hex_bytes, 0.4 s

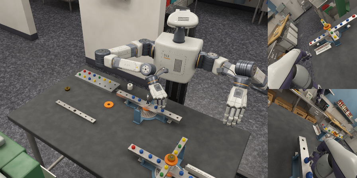R 168 887 983, 10 98 -18, 44 -21 -88, 0, tips 21 44 81, 17 48 124, 6 44 74, -10 40 66, -22 38 60. L 441 759 797, 0 100 0, 41 0 91, 96, tips 15 12 123, 21 -106 124, 4 -106 125, -13 -107 122, -28 -104 102. Base. Camera 971, 1 61 79, 100 -2 0

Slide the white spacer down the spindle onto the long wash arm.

811843651800800800FFF8008008007FD81280A800800800800800800800800800800800800800800800000800800800800800800800800800800800800800800800800800800
